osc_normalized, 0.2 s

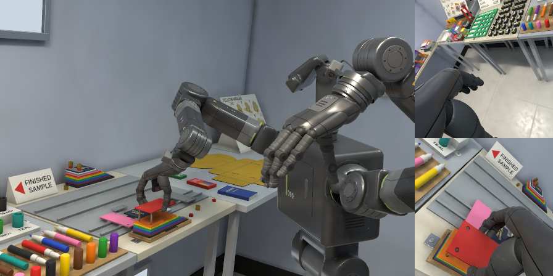R 461 -144 88, 0 -1 -100, 68 -74 1, 53, tips 16 11 124, 24 80 125, 6 80 125, -10 43 56, -22 42 51. L 382 495 354, 0 0 -100, -100 0 0, 96, tips 15 12 123, 21 -106 124, 4 -106 125, -13 -107 122, -28 -104 102. Base. Camera 788 1195 556, -32 -93 -19, -95 31 10

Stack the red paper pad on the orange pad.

[0.000, 0.000, 0.000, 0.000, 0.000, 0.000, 0.19, -0.009, -0.002, 0.004, 0.000, 0.000, 0.000, 0.003, 0.007, 0.004, 0.000, 0.000, 0.000, 0.000, 0.000, 0.000, 0.000, 0.000, 0.000, 0.000, 0.000, 0.000, -1.00, 0.000, 0.000, 0.000, 0.000, 0.000, 0.000, 0.000, 0.000, 0.000, 0.000, 0.000, 0.000, 0.000, 0.000, 0.000, 0.000, 0.000, 0.000]
